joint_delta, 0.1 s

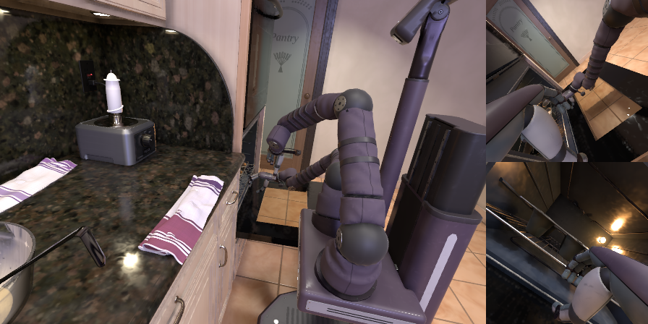R joints -77 -72 -131 81 -127 -34 30, 451 -718 -29, 58 1 -82, 82 0 58, 46, tips 15 12 139, 21 72 140, 4 72 141, -13 73 136, -28 76 121. L joints -84 50 -27 91 61 30 -74, 312 -374 251, 7 -14 -99, 1 99 -14, 84, tips 15 7 139, 24 -92 141, 6 -91 140, -9 -32 70, -23 -31 63. Torso joints 347. Camera 261 774 748, 17 -91 -37, -98 -21 7

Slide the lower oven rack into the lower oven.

R465492501476508517505502t500500500i500500500m500504501r500501500l500500500 Lt500500500i500500500m500500500r500500500l500499499
